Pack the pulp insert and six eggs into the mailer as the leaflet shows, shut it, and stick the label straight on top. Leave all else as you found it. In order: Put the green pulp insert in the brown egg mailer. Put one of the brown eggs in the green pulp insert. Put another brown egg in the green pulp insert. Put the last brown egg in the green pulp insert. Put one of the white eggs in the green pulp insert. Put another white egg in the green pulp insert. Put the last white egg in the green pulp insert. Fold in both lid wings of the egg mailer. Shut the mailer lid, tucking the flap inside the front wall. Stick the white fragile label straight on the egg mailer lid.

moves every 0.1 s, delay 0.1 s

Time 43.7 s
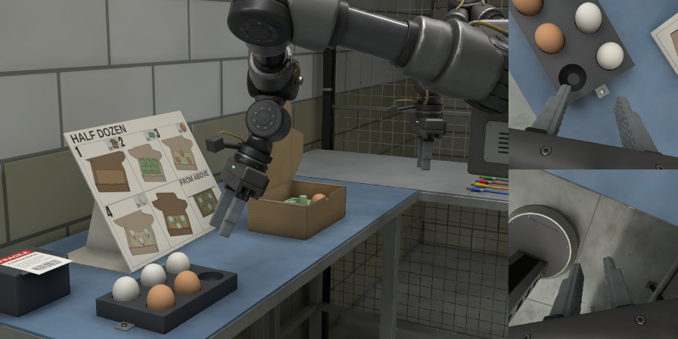C512 R605587661496600500493500600025e640492706 L482592537459590485466500594053e504493500

L474501449500488501500
L475501451500489501500
L484501469500493500500
L494500487
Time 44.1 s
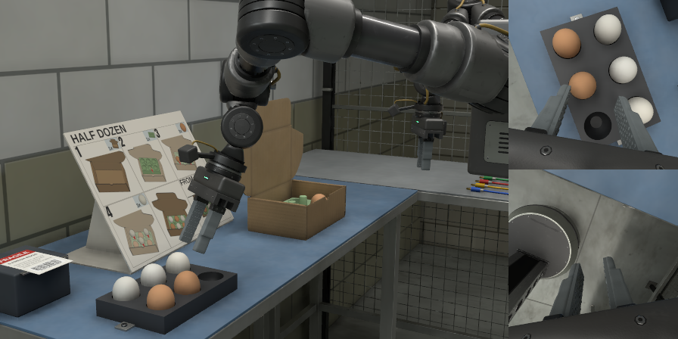C512 R605587661496600500493500600025e640492706 L470593515462590479450500587053e508498479

hold
hold
hold
hold
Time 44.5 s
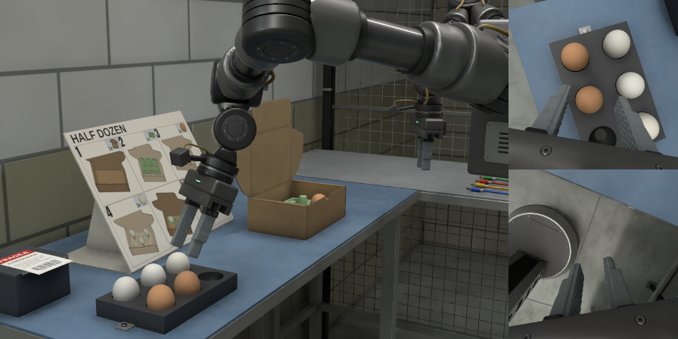C512 R605587662496600500493500600025e640492706 L470592514462590478450500586053e508498479

L500515500
L500529500e494522504
L500533500e494528502
L500528500e496525500
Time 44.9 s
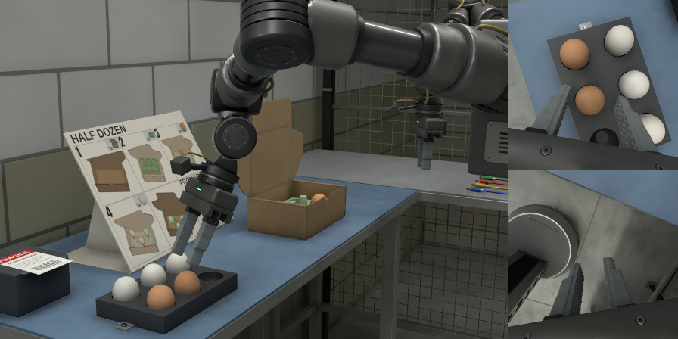C512 R605587661496600500493500600025e640492706 L470600514462590478450500586053e506505480

L500520500e498518499
L501512500e499509500
L500505500
hold
